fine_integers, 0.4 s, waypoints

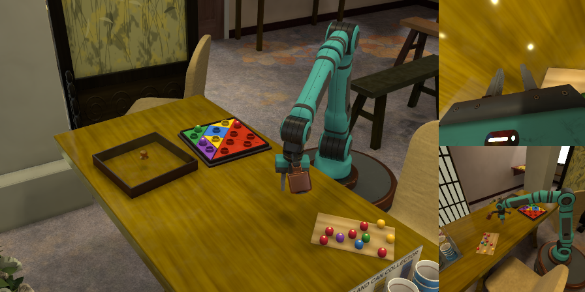R 689 298 77, 1 -1 -100, -77 63 -1, 35. Base. Camera 1700 1205 1041, -53 -68 -51, -79 61 0
68850,29777,7665,-13421,28391,-162,3503,0,0,0

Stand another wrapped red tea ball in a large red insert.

70027,47340,6472,-14123,28088,-44,3503,15,8,0
